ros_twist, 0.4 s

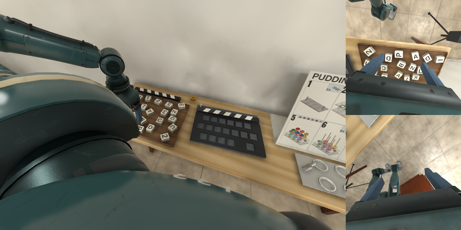R 307 -301 246, 0 1 -100, 0 -100 -1, 110. L 216 428 126, -2 0 -100, -30 96 1, 99. Base. Head 45 47. Camera 85 56 508, 48 48 -73, 70 -71 0

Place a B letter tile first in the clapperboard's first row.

right_twist: {linear: {x: 0.000, y: 0.000, z: 0.000}, angular: {x: 0.00, y: 0.00, z: 0.00}}
right_gripper: {position: 0.110}
left_twist: {linear: {x: 0.128, y: 0.056, z: -0.139}, angular: {x: -0.01, y: -0.02, z: -0.68}}
left_gripper: {position: 0.043}
cmd_vel: {linear: {x: 0.000, y: 0.000}, angular: {z: 0.000}}
head: {pan: 0.00, tilt: 0.00}
